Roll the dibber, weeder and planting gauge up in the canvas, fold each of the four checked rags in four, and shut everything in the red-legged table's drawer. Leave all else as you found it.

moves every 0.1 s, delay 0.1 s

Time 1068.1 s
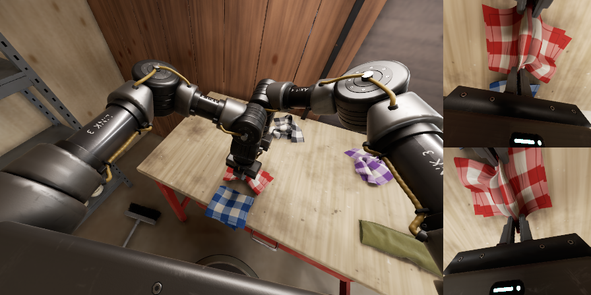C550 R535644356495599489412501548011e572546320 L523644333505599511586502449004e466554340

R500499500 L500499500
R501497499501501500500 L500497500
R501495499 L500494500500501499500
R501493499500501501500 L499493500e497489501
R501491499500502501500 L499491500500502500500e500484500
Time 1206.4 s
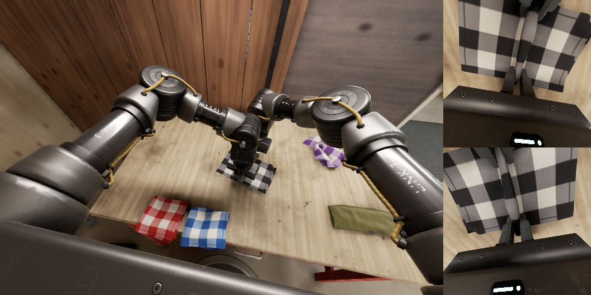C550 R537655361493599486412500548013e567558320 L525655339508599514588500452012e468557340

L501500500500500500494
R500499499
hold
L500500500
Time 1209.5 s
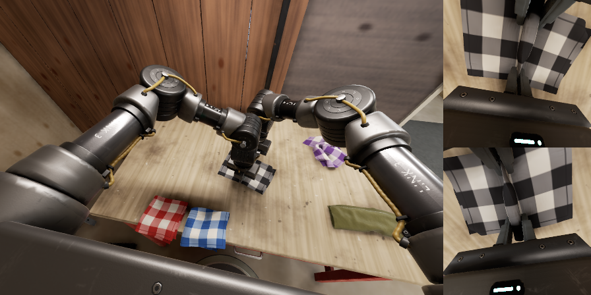C550 R536655358493598484412501548019e568557320 L525655339508599514588500452004e468556340

hold
R500500500500500500493
R500500500500500500493
hold
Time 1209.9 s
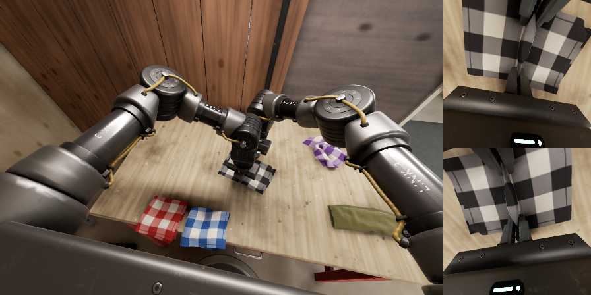C550 R536655358492598484412501548007e568557320 L525655339508599514588500452004e468556340

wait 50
R499500500
hold
hold
hold
R500500500500500500507
hold
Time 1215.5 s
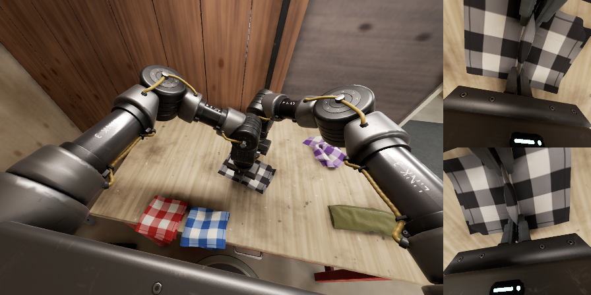C550 R536655358493598484412501548007e568557320 L525655339508599514588500452004e468556340

hold
hold
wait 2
R501500499
R501500497
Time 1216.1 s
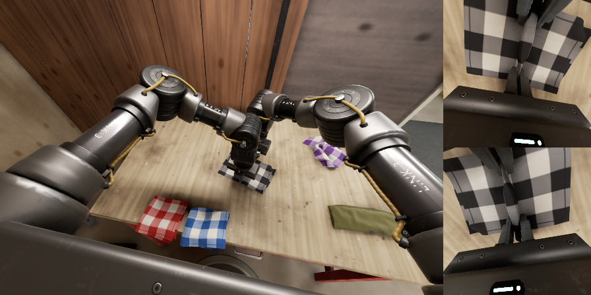C550 R536655358493598484412501548014e568557320 L525655339508599514588500452004e468556340

R501500497
R501500497
hold
R500500499
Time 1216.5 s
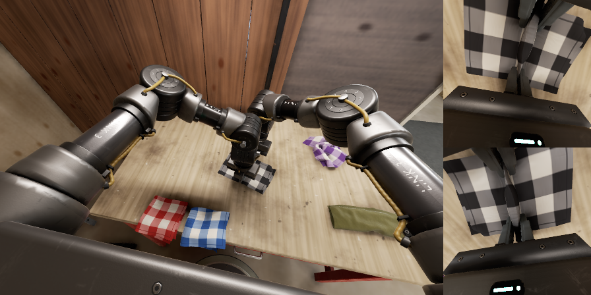C550 R536655357493598484412501548014e569557320 L525655339508599514588500452004e468556340

hold
R500500499500500500493
R500500500500500500493
R500500500500500500493
hold
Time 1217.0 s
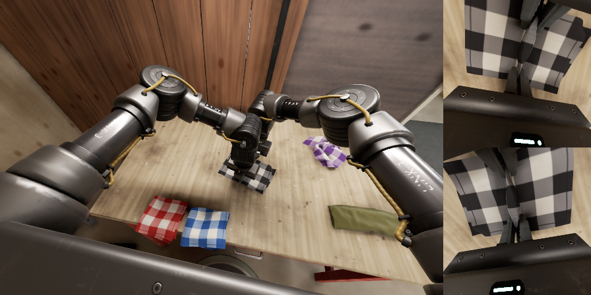C550 R536655357493598484412501548007e569557320 L525655339508599514588500452004e468556340

hold
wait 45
R499500500
R498500501
hold
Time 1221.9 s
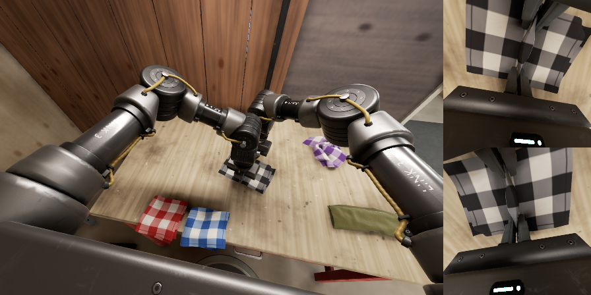C550 R536655357493598484412501548006e569557320 L525655339508599514588500452004e468556340

R498500501
hold
hold
R499501500
hold
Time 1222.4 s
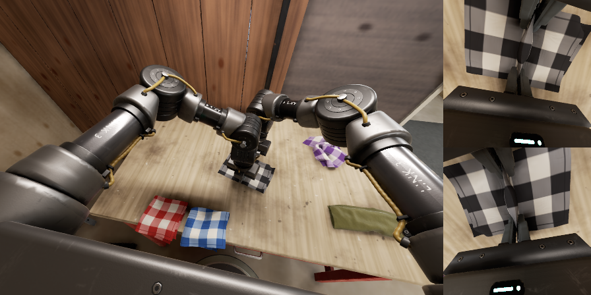C550 R535655358493598484412501548006e568557320 L525655339508599514588500452004e468556340

hold
R500500500 L500499500
R500499500
R500497500 L500497500
R500496500 L500496500
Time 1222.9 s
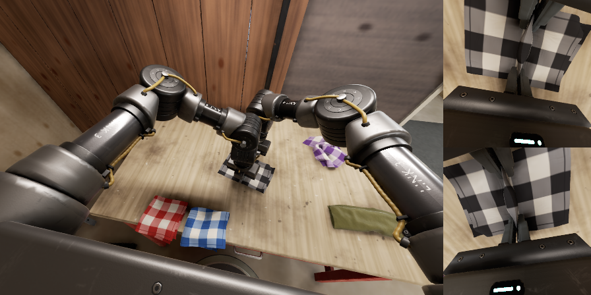C550 R535654358493598484412501548006e568557320 L525654339508599514588500452004e468556340

R500495500500500501495 L500495500
R500494500 L500494500
R500493500 L500493499
R500493499 L500493499
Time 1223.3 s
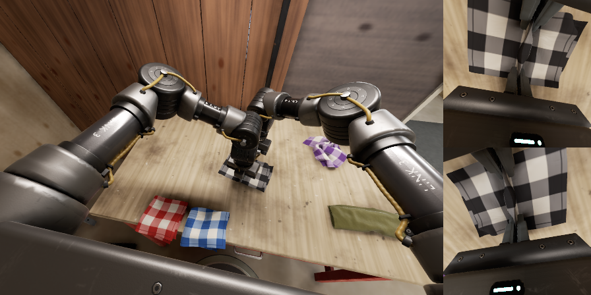C550 R535652358492598484412500548004e570555320 L525652339508599514588500452004e467555340

R500492498 L499492498
R500490497 L499490497
R499489497 L499489496e500490501
R499489497 L500489496
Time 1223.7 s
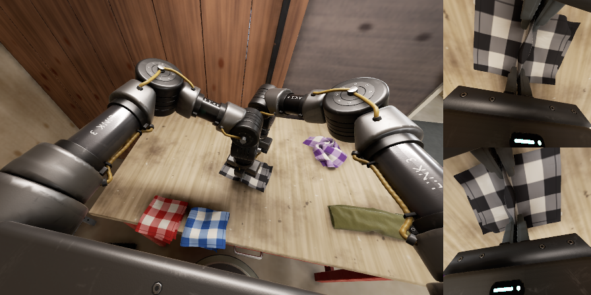C550 R535649357492598484412500548004e572552320 L525648338508599514588500452004e467552340

R499489496 L500489497
R500489496 L499490497499500500500
R500490497 L499491497
R499492498 L499492497
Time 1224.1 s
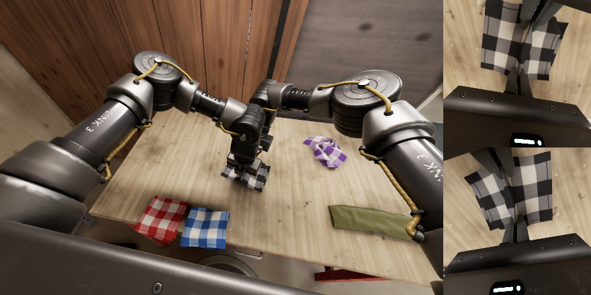C550 R535644355492598484412500548004e574549320 L525644336508599514588500452004e467548340

R499494498 L500493498
R500496498 L500496499
L500498499
hold
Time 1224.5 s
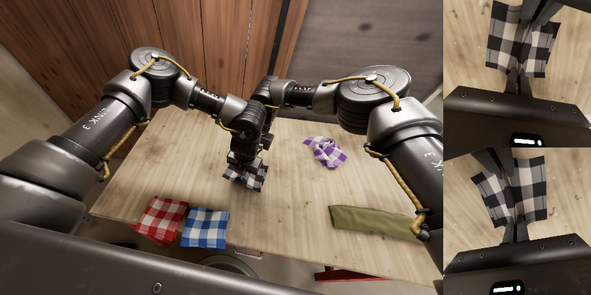C550 R535642355492598484412500548004e574548320 L525642336508599513588500452004e466547340

hold
hold
R500498499 L500498500
R500495499 L500495499
R500490499500501500500 L499491499500501500500
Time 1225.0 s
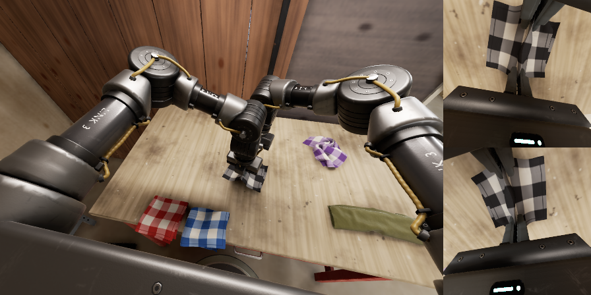C550 R535641354492598484412500548004e575547320 L525641336508599513588500452004e466546340

R500487498500502500500 L499487499501502500500
R501483497501503500500 L499483498501503500500
R501481497501503500500 L499481497500503500500
R501480496500503500500 L499481497500503500500
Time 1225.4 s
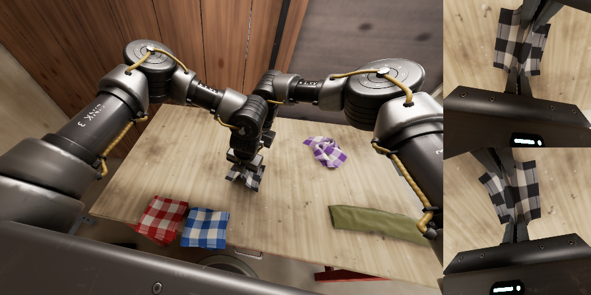C550 R535636354491599485414500550004e578543319 L524636335508599514586500450004e465542340

R501480495500504500500 L499480497500504500500
R501481493500505500500 L499481496500505500500
R503482491500507500500 L499481494500507500500
R504483488500509500500 L498483492500509500500
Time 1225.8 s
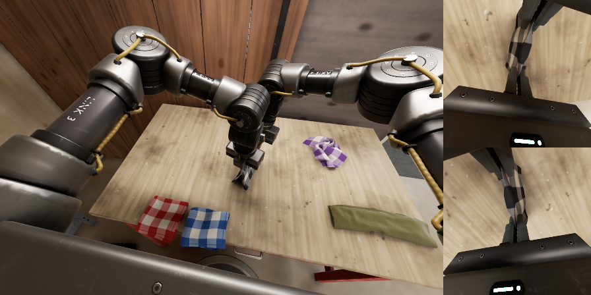C550 R536628352491599486417500556004e583538318 L524628334509599514583500444004e464536340

R505484485500511500500 L498484490500511500500
R504485482499513500500e521486493 L497486488499513500500
R505487480499514500500e520483492 L497488487499514500500
R504491477499514499500 L497491485499514499500
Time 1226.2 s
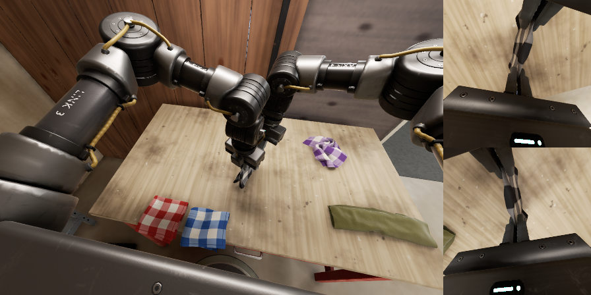C550 R537621345489599488427500569004e591533315 L523621329511599512573500431004e461531339

R504493476499514499500 L497493484499514499500
R503496474498514499500 L497496483499515499500
R504498474498515499500 L497498483498515499500e495497500
R503500473498515499500 L497499482498515499500
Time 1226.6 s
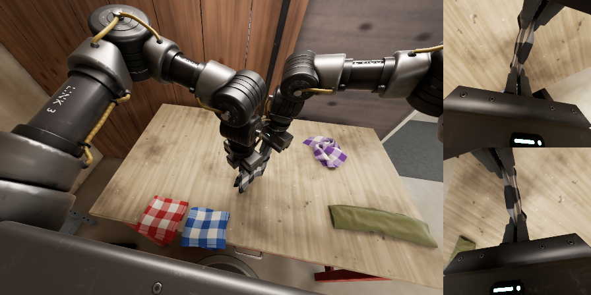C550 R539619335488599489443502582004e599532313 L521619323515599508557498418004e458530340

R502499473498515500500 L497499483498515500500
R502499473498515500500 L498499483499516500500
R502499473498515499500 L498500483499515499500
R502500472498515499500 L498500483498515499500
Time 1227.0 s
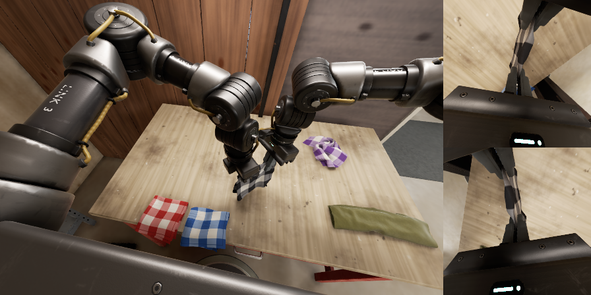C550 R540618324486598490462504592004e606534311 L520618316516599502538496408004e458530340

R502500473498515500500 L498500484498515500500
R501500473498515500500e511499495 L498500484498516500500
R501500473498515500500e507499496 L499500483498515500500
R501500472498514499500 L500500483498515500500
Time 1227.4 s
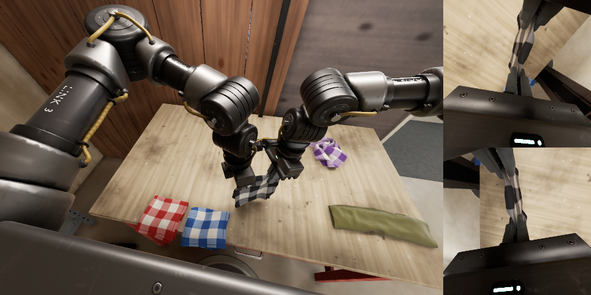C550 R541618313484598491482506598004e610535309 L520618309517599496517493402004e458531340

R500500473498514500500 L500500483499515500500
R500500473498515500500 L500500484499515500500
R500500474498514500500 L500500484498514500500
R500500476498513500500 L500500486498513500500
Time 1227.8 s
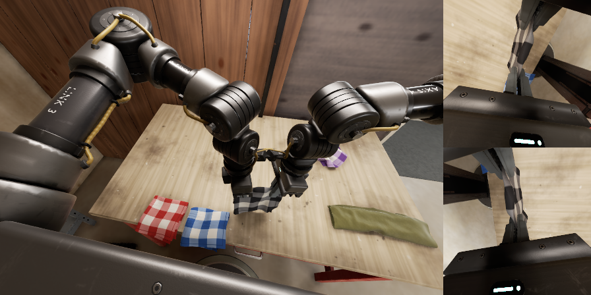C550 R541619302483598492502509600004e612536308 L520618302516598491496492400004e460531340

R500499480498511500500 L500500488499511499500
R500499485499508500500 L500500491499508499500
R500500491499505500500 L500500494499505500500
hold
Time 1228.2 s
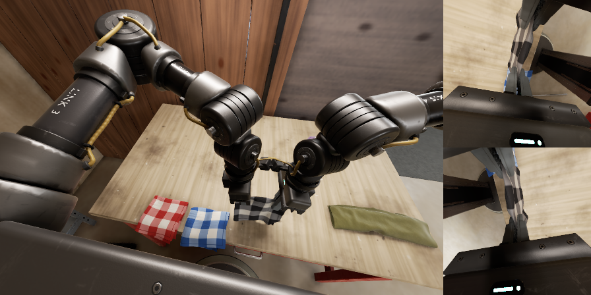C550 R541618294482598493516510598004e612536308 L520618298515598487482490402004e462532340

R500500499
hold
hold
B499500500
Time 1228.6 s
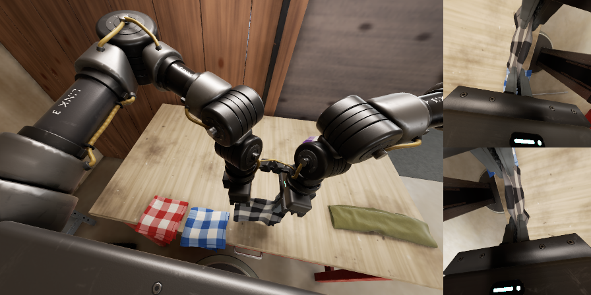C550 R541618294482598492517511598004e612536308 L520618297514598487481489402004e462532339

B491500500
B477500500
B464500501
B460500501
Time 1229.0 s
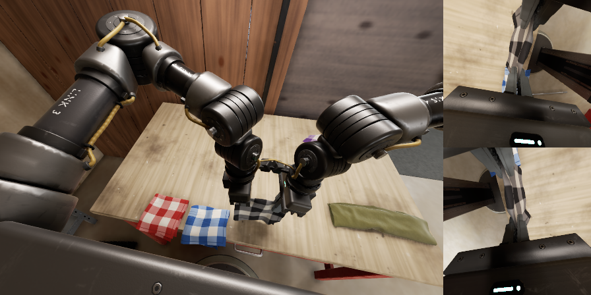C550 R541619293482598491517512598004e611536304 L520619297514598486481488402004e461532335

B465500501
B479500501
hold
hold
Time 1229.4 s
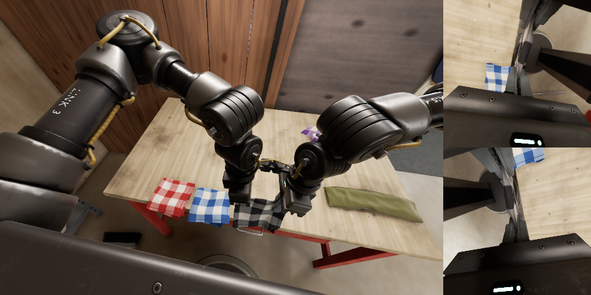C550 R541618295482598493517510598004e612536311 L520618298515598488481490402004e462532342

hold
L499499498
hold
hold
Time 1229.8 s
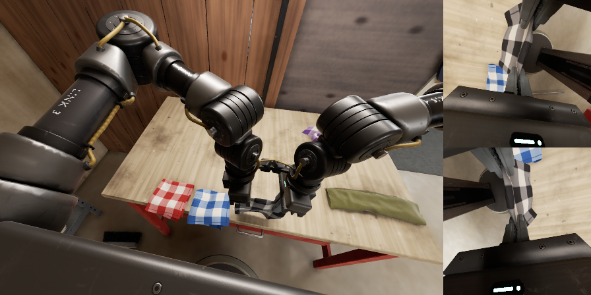C550 R541618294482598492517511598004e612536308 L520618297514598486481489402004e462532339

hold
hold
hold
hold
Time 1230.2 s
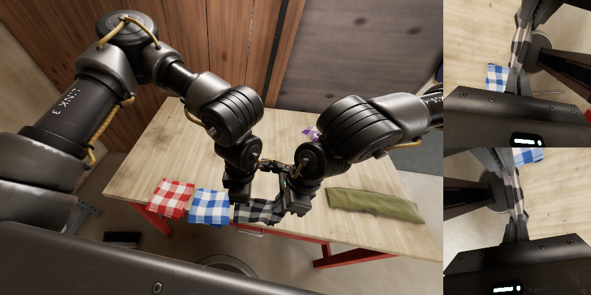C550 R541619293482598492517511598004e612536307 L520618297514598486481489402004e461532339

hold
hold
hold
hold
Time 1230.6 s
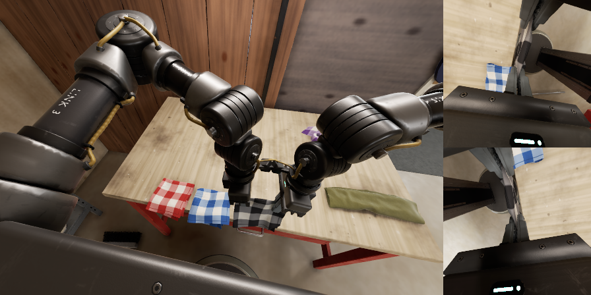C550 R541618294482598492517511598004e612536308 L520618298514598487481489402004e462532340

hold
hold
hold
hold
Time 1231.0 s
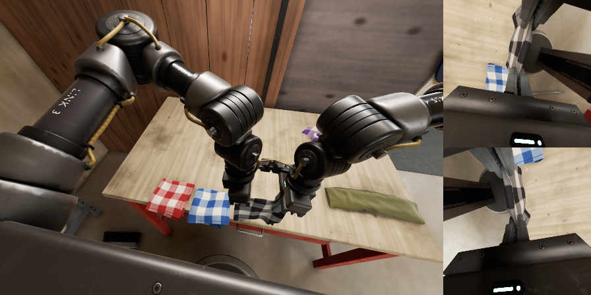C550 R541618294482598492517511598004e612536308 L520618298514598487481489402004e462532340

hold
hold
hold
hold
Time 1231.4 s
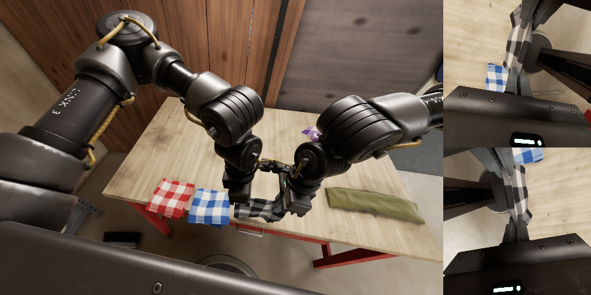C550 R541618294482598492517511598004e612536308 L520618297514598487481489402004e462532339

hold
hold
hold
hold
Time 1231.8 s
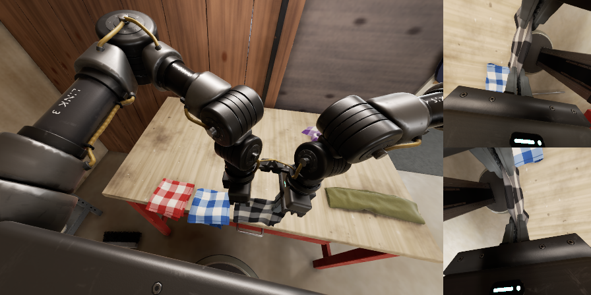C550 R541618294482598492517511598004e612536308 L520618297514598487481489402004e462532339

hold
hold
hold
hold
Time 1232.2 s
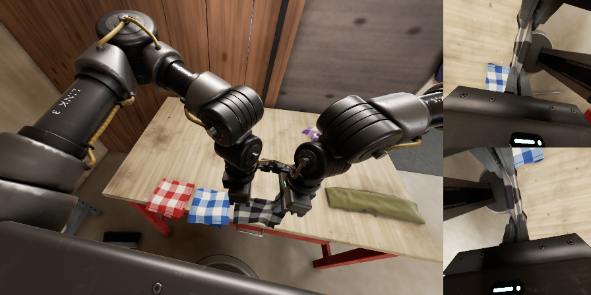C550 R541618294482598492517511598004e612536308 L520618297514598487481489402004e462532339

hold
hold
hold
hold
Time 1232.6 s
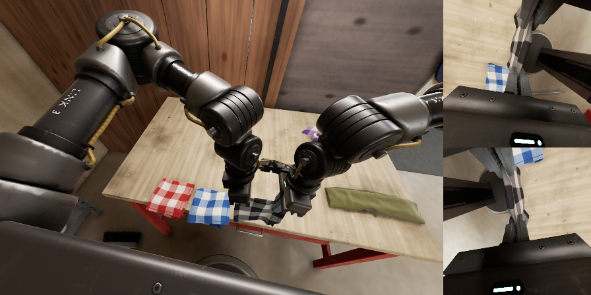C550 R541618294482598492517511598004e612536308 L520618297514598487481489402004e462532339

hold
hold
hold
hold
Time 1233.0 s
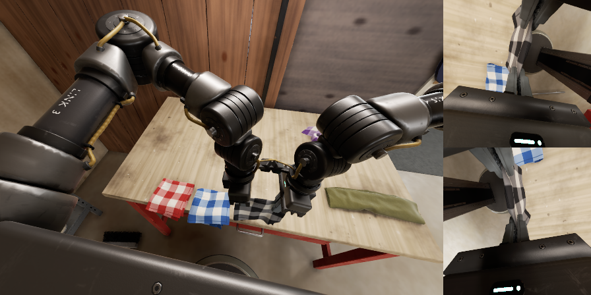C550 R541618294482598492517511598004e612536308 L520618297514598487481489402004e462532339

hold
hold
hold
hold
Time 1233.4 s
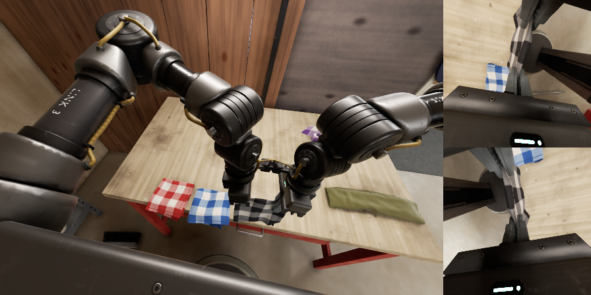C550 R541618294482598492517511598004e612536308 L520618297514598487481489402004e462532339

hold
hold
hold
hold
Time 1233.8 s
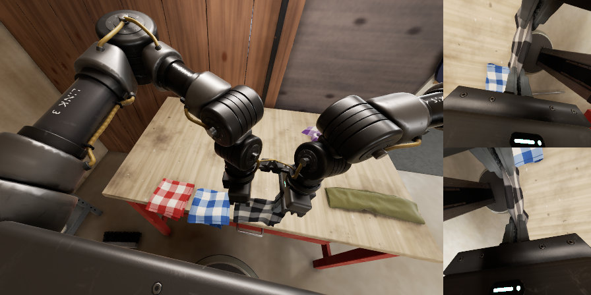C550 R541618294482598492517511598004e612536308 L520618297514598487481489402004e462532339

hold
hold
hold
hold
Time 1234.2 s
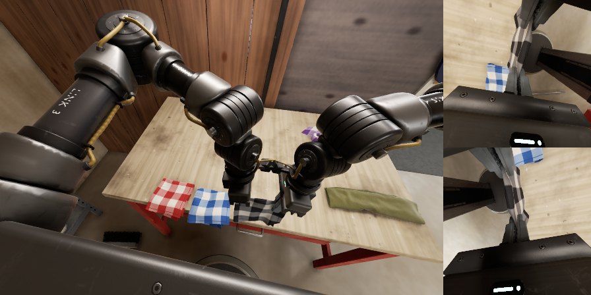C550 R541618294482598492517511598004e612536308 L520618297514598487481489402004e462532339

hold
hold
hold
hold
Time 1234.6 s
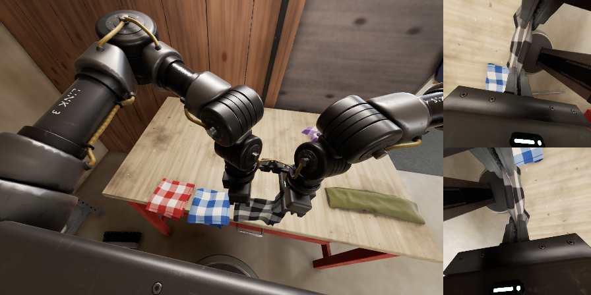C550 R541618294482598492517511598004e612536308 L520618297514598487481489402004e462532339

hold
R500500498 L500500498
R499501495499500500500 L499501495499500500500
R499503490498500500500 L499503490498501500500
R498504486497500501500 L498504487497501501500
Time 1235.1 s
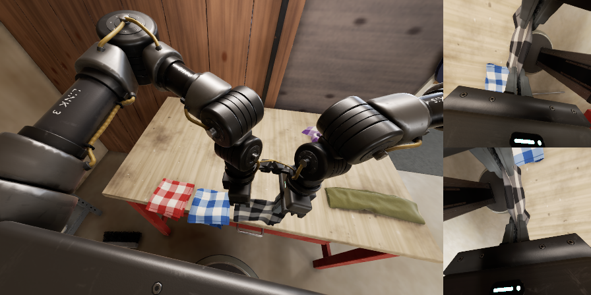C550 R541619292482598491517512598004e611536308 L520619296514598486481489402004e462533340

R498504483496500501500 L498505483496501501500
R497505481496500501500e492488501 L498505481496500501500
R497507481496499500500e481455501 L498506482496500501500
R497507483496499500500e463427497 L498507485496501500500
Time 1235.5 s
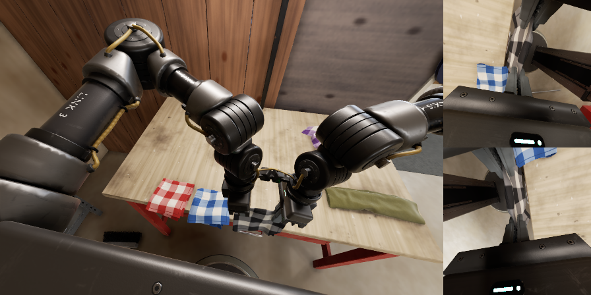C550 R540621285481597486516517597004e607530309 L519621289513597481481483403004e464536339

R498509488496500501500e458438495 L497510487496501500500
R499513491497501501500e475477500 L497514488
R500517492497501501500 L499518491498500501500
R502521493 L501521493497500501500
